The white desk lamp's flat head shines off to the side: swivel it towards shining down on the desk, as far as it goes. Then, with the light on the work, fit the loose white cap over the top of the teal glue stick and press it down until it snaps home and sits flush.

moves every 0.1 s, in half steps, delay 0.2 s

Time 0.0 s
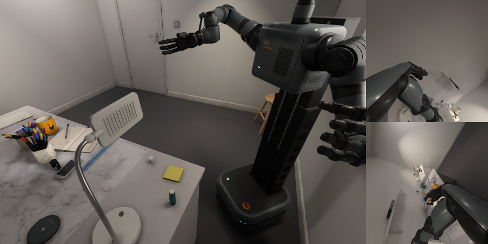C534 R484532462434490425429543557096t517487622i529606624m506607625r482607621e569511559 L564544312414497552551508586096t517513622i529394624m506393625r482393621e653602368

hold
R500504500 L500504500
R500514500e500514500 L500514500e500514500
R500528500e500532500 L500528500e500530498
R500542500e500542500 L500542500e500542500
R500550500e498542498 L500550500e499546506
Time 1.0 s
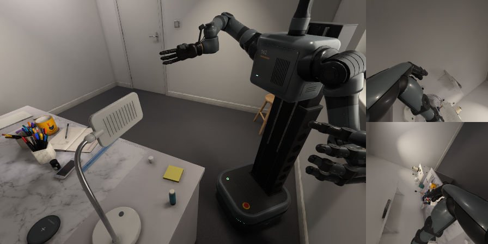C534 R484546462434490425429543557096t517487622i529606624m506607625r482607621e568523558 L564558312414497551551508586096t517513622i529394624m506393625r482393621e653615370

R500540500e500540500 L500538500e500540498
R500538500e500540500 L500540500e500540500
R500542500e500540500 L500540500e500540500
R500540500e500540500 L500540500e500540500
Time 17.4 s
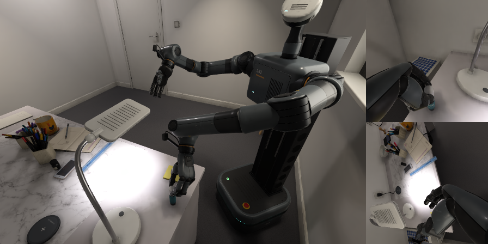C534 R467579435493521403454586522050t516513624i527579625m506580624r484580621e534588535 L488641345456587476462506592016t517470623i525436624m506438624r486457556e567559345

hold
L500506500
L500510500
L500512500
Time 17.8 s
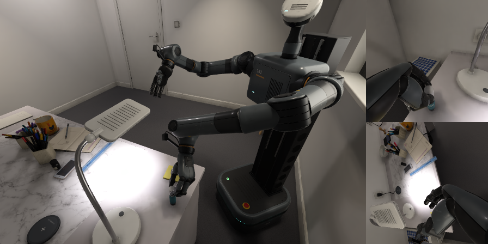C534 R467579435493521403454586522050t516513624i527579625m506580624r484580621e534588535 L488642345456587476461506592016t517470623i525436624m506438624r486457556e567560345

L502512500
L502514500
L500518500500500500500
L500518500
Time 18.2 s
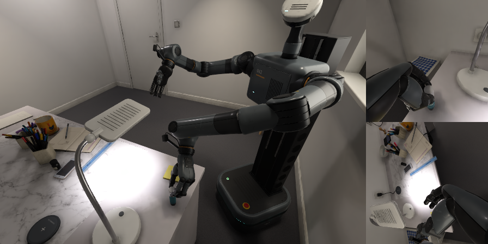C534 R467579435492521403454586522050t516513624i527579625m506580624r484580621e534587535 L489643345456586476461506592016t517470623i525436624m506438624r486457556e567561345

L500520500
hold
hold
hold
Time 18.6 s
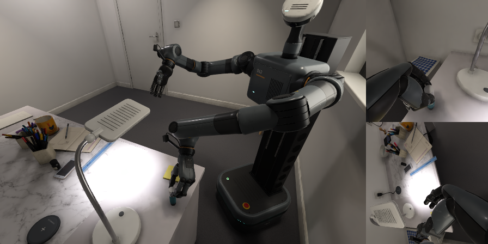C534 R467579435492521403454586522050t516513624i527579625m506580624r484580621e534588535 L488643345455586475461506592016t518470623i525436624m506438624r486457556e567561346

L500514500
L500508500
L500502500
L500496500
L500492500
L500488500
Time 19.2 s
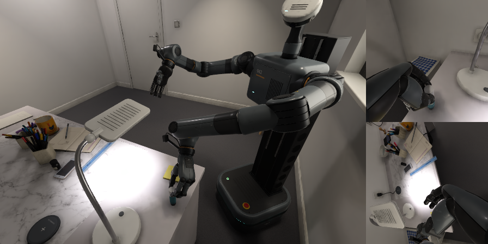C534 R467579435493521403454586522050t516513624i527579625m506580624r484580621e534588535 L489643345456586476461506592016t518470623i525436624m506438624r486457556e567560345

L500490500
hold
hold
hold
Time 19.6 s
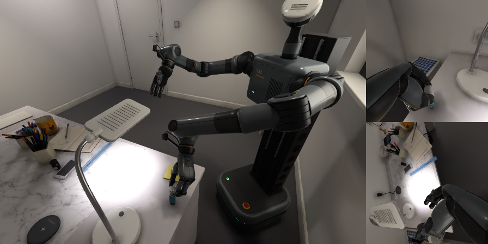C534 R467579435493521403454586522050t516513624i527579625m506580624r484580621e534588535 L488641345456586476461506592016t517470623i525436624m506438624r486457556e567559345

hold
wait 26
Lt503471489i499516495m500514494
hold
hold
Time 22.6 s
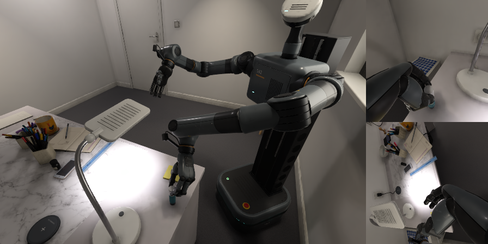C534 R467579435493521403454586522050t516513624i527579625m506580624r484580621e534588535 L488641345456586476461506592016t517470623i525436624m506439624r486457556e567559345

L500506500
L500510500
L502508500
L502504500t503481494i499511497m500509496
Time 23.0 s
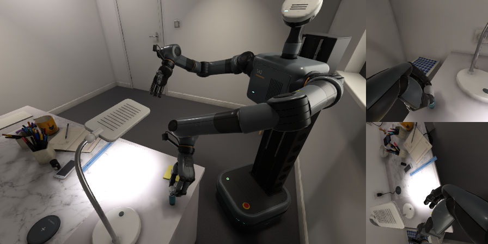C534 R467579435493521403454586522050t516513624i527579625m506580624r484580621e534588535 L488642345456586476461506592016t516470623i525436625m506438624r486457556e567560345

Lt501495499i500503499m500502499
L500504500t500501500i500499500m500499500
Lt500501500i500499500m500498500
Lt500502500i500498500m500498500
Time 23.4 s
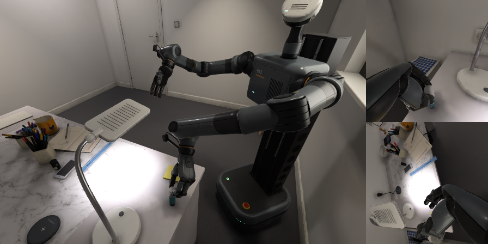C534 R467579435493521403454586522050t516513624i527579625m506580624r484580621e534588535 L489643345456586476461506592019t517471624i525435625m506437625r486457556e567560345

Lt500502500i500498500m500498500
Lt500507500i501493500m500493500r500501502
Lt500511500i501489500m500488500r500501505
Lt500515500i501485500m500484500r500500506
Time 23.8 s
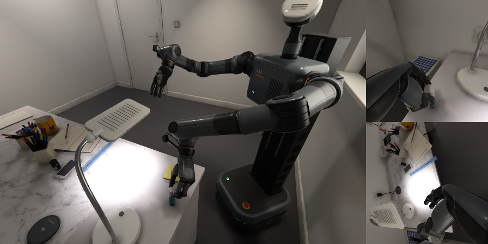C534 R467579435493521403454586522050t516513624i527579625m506580624r484580621e534588535 L488643345456586476461506592025t516474624i526431625m506434625r486458557e567561345

Li501490500m500487500r500501506
Lr500501505
Lr500501504
hold
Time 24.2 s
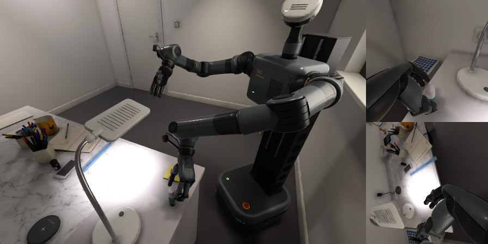C534 R467579435493521403454586522050t516513624i527579625m506580624r484580621e534588535 L488643345456586476461506592054t516488624i527417625m506418625r487459564e567561345

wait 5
L500494500
L502484500
L506474501
L510462503
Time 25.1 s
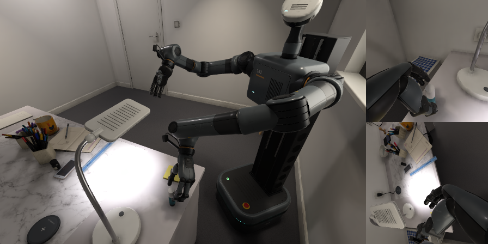C534 R467579435493521403454586522050t516513624i527579625m506580624r484580621e534588535 L488642345456586476461506592056t516489623i527417625m506417625r487459566e567560345

L515454508
L527452512500500502500
L542458518501500504500
L561466524501498506500
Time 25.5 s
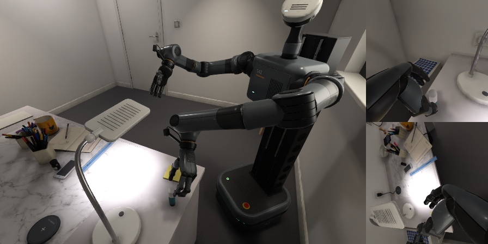C534 R467579435493521403454586522050t516513624i527579625m506580624r484580621e534588535 L491634346456586476461506592056t516489623i527417625m506417625r487459566e571554342

L571474530501498508500
L570480532503498506500
L565484529503498506500
L555486524501500506500
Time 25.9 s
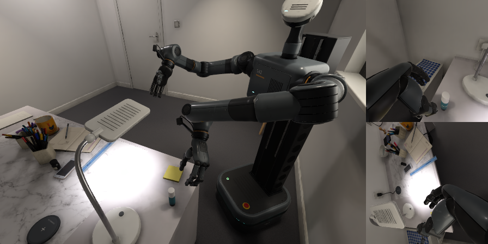C534 R467579435493521403454586522050t516513624i527579625m506580624r484580621e534588535 L504627352451584476461503592056t516489623i527417625m506417625r487459566e578548337

L544490518
L532492514502498502500
L521494509
L510498503500500500500
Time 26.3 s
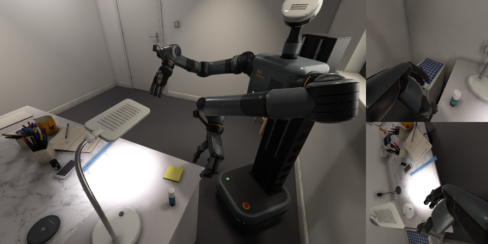C534 R467579435493521403454586522050t516513624i527579625m506580624r484580621e534588535 L516623357448582477460500592056t516489623i527417625m506417625r487459566e582546334

hold
hold
hold
hold
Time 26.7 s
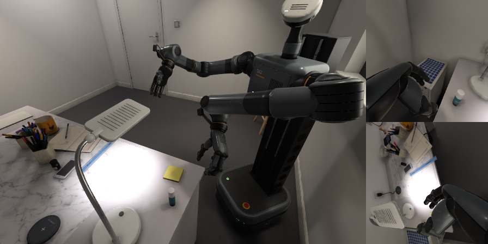C534 R467579435493521403454586522050t516513624i527579625m506580624r484580621e534588535 L517623357447582477460500592056t516489623i527417625m506417625r487459566e582545334

hold
hold
hold
hold
